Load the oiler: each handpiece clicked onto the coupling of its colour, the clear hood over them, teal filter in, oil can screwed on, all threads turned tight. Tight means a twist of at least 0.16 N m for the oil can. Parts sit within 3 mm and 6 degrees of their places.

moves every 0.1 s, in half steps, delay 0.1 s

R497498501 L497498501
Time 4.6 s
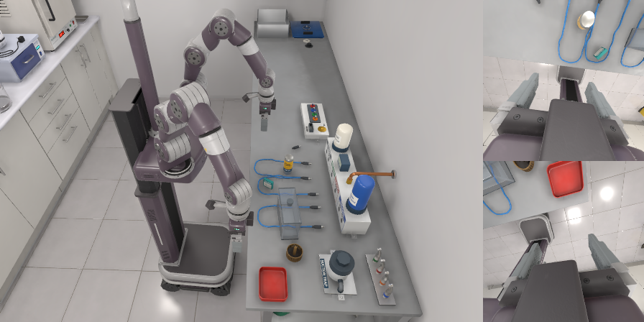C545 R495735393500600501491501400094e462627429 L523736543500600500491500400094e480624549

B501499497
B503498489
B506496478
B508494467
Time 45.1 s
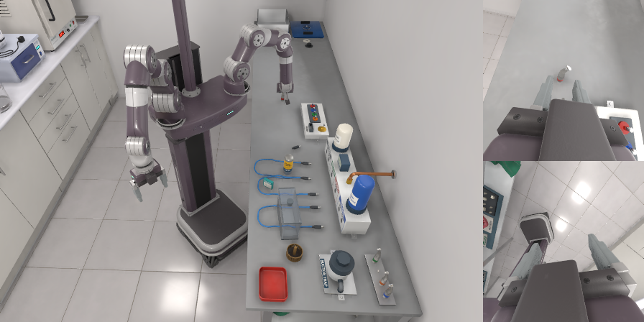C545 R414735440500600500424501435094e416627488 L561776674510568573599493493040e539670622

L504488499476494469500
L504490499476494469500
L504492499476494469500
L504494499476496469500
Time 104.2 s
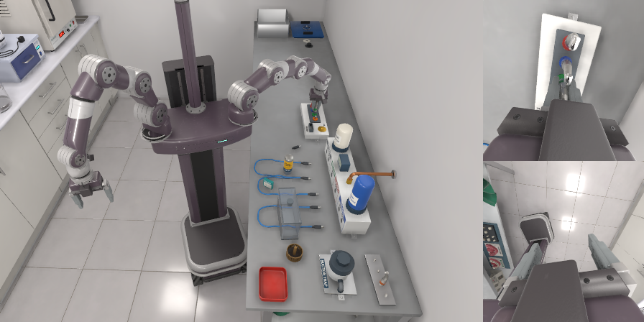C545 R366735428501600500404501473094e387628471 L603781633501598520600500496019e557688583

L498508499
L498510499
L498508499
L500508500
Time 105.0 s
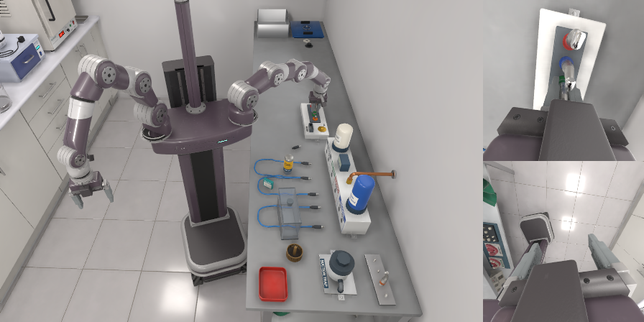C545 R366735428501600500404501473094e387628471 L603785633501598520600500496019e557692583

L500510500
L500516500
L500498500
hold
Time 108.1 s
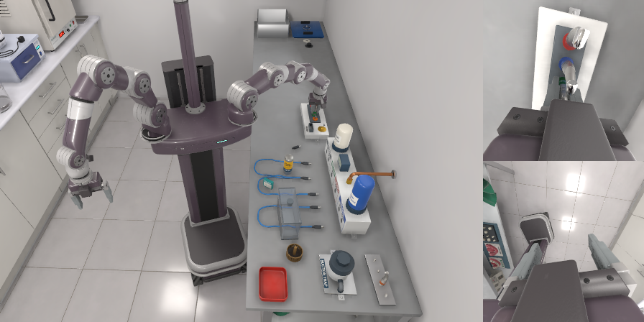C545 R365735427501600500404501473094e388628471 L603787633502598521600499496019e557694583

L506488500
L506486500
hold
R499502497
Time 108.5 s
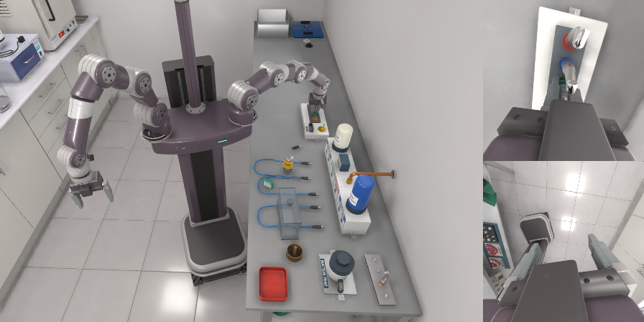C545 R366735428501600500404501472094e388628471 L603787633502598521600499496019e557693583

hold
hold
L499498497500500500500
hold
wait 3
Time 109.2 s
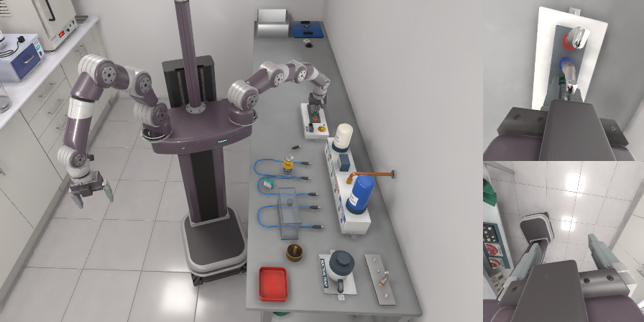C545 R365735428501600500404501473094e387628471 L603787633502598521600499496019e557693583

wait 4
L499498497500500500512
hold
hold
hold
L500484500
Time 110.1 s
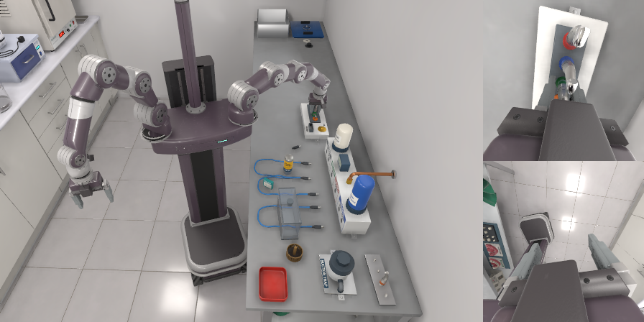C545 R365735428501600500404501473094e387628471 L603787633502598521600499496031e557693583

L504462501
L504436501
L500418500
L498404499498500499500
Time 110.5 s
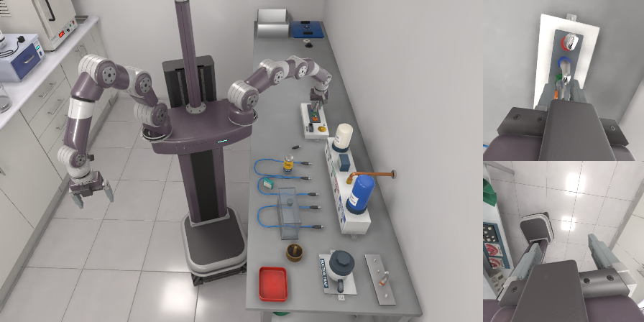C545 R366735428500600500404500473094e387628471 L604778633502598521600499496031e557688583

L497398497496500501500
L486404485489500503500
L464420463480500504500
L449446450474500502500
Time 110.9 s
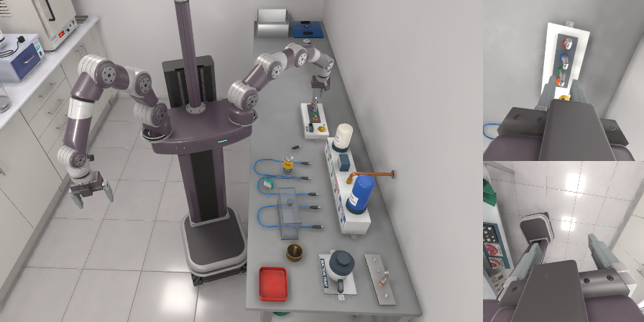C545 R366735428500600500404500473094e387628471 L602759631502599516600499496031e555672582

L446468446476500503500
L454486455480500502500
L467496466487500502500
L480500479491500501500
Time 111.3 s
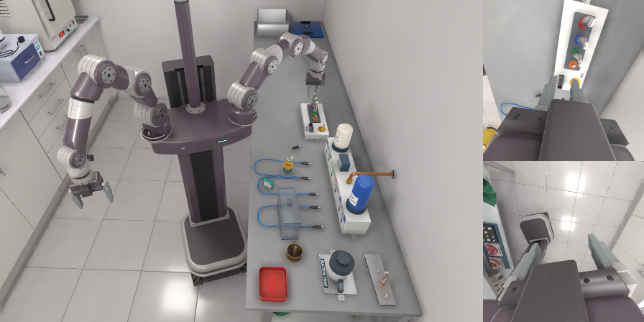C545 R365735428501600500404501473094e387628471 L592753622501600502600499496031e549660580

hold
hold
hold
hold
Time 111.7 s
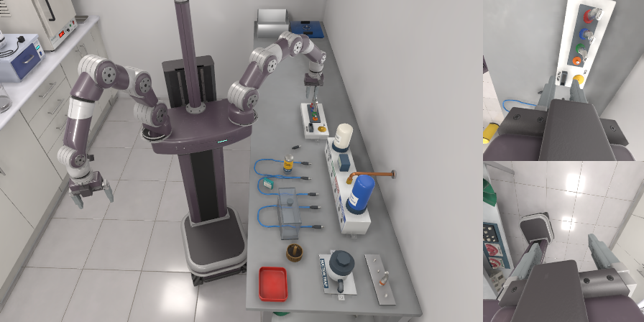C545 R365735428501600500404501473094e387628471 L591753620500600499600499496031e548659580

hold
B505499500
B515496500
B527492499
L498494487502500501500 B537489499
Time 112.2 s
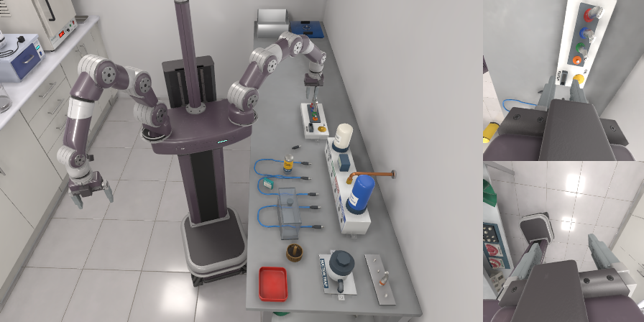C545 R366735425501600499404500473094e387628465 L591753617500600498600500496031e548659574

L498492487 B546487499
B554485499
B560483498
B563482498
